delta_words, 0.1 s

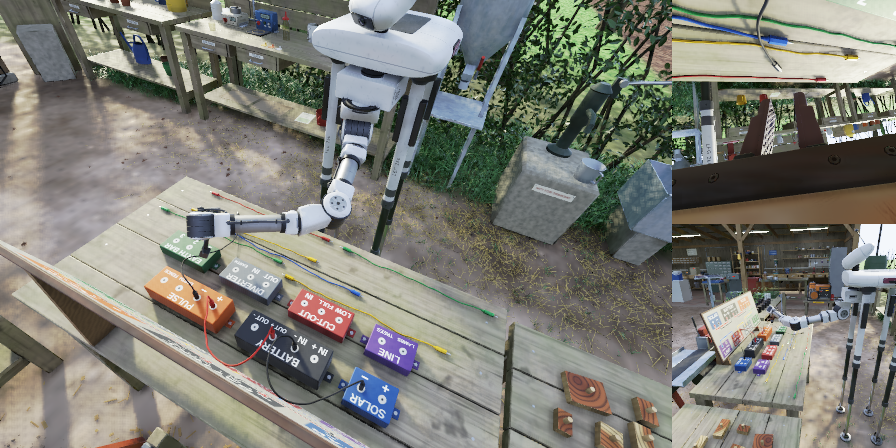R -303 720 697, -8 67 74, -99 0 -11, 22. Base. Camera 854, 7 71 71, 100 -9 0

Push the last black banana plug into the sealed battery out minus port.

R right 7 down 30 away 41 ccw 4 B500500500
